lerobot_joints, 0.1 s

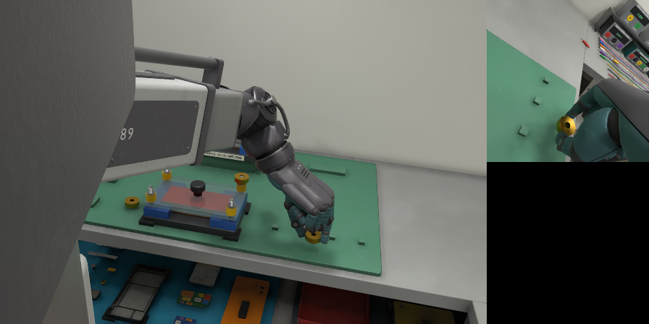R joints 32 73 75 -39 -72 95, 463 -391 45, 0 0 -100, -42 -91 0, 0, tips 16 42 121, 15 80 123, 7 33 73, -8 28 64, -17 31 56. Torso joints 710. Base. Camera -204 -227 536, 88 -7 -47, -5 -100 5
{"j1.pos": 32.3, "j2.pos": 72.7, "j3.pos": 74.8, "j4.pos": -39.1, "j5.pos": -72.0, "j6.pos": 95.1, "grip.pos": 0, "thumb_x.pos": 15.6, "thumb_y.pos": 41.7, "thumb_z.pos": 121.1, "index_x.pos": 15.4, "index_y.pos": 80.3, "index_z.pos": 122.9, "middle_x.pos": 6.7, "middle_y.pos": 32.6, "middle_z.pos": 72.6, "ring_x.pos": -7.8, "ring_y.pos": 28.4, "ring_z.pos": 64.3, "little_x.pos": -16.9, "little_y.pos": 31.0, "little_z.pos": 56.3, "t1.pos": 710.2, "forward.pos": 0.0, "left.pos": 0.0, "turn_left.pos": 0.0}

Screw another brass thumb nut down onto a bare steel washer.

{"j1.pos": 31.1, "j2.pos": 73.7, "j3.pos": 66.9, "j4.pos": -38.9, "j5.pos": -73.1, "j6.pos": 95.0, "grip.pos": 0, "thumb_x.pos": 15.9, "thumb_y.pos": 49.8, "thumb_z.pos": 118.0, "index_x.pos": 15.9, "index_y.pos": 73.0, "index_z.pos": 122.9, "middle_x.pos": 6.7, "middle_y.pos": 32.7, "middle_z.pos": 69.7, "ring_x.pos": -8.0, "ring_y.pos": 28.5, "ring_z.pos": 62.6, "little_x.pos": -16.5, "little_y.pos": 31.0, "little_z.pos": 57.0, "t1.pos": 710.2, "forward.pos": 0.2, "left.pos": 0.0, "turn_left.pos": 0.0}
